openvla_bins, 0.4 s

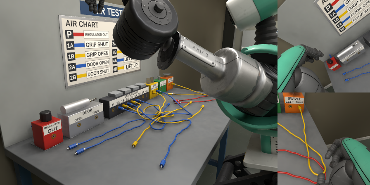R 569 -72 1331, -36 91 18, -26 -28 92, 20, tips 16 22 106, 17 71 108, 6 43 74, -10 40 66, -22 39 60. L -80 -255 610, 0 96 26, 83 15 -54, 96, tips 15 12 123, 21 -106 124, 4 -106 125, -13 -107 122, -28 -104 102. Base. Camera 404, 0 -96 -27

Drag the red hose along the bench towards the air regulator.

130 128 126 123 129 131 56 128 128 128 128 128 128 128 128 128 128 128 128 128 128 128 128 128 128 128 128 128 255 128 128 128 128 128 128 128 128 128 128 128 128 128 128 128 128 128 128
